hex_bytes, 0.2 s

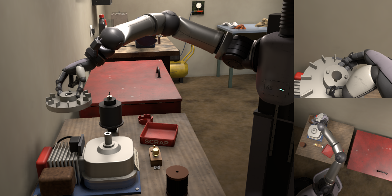R -231 276 788, -16 84 -52, -96 0 29, 42, tips 13 12 105, 20 67 105, 5 66 105, -9 36 47. Base. Camera 502, -1 35 94, 100 3 0

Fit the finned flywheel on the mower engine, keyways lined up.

8C86328D885C80A756A7E800800800800800800800800800800800800800800800
